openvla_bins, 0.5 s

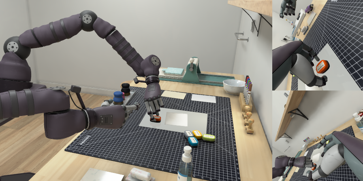R -45 43 857, 28 -21 94, 96 10 -26, 52, tips 15 -5 140, 15 89 140, 7 35 80, -9 32 70, -22 32 63. L 89 118 1131, 29 93 21, 29 -30 91, 33, tips 15 -7 139, 15 -73 141, 6 -36 78, -9 -32 69, -22 -32 62. Camera 527, 1 -94 -35

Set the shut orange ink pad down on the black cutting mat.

128 128 128 128 128 128 116 128 128 128 128 128 128 128 128 128 128 128 128 128 128 128 123 69 109 128 128 128 134 128 137 128 128 115 128 128 128 128 128 128 129 128 128 128
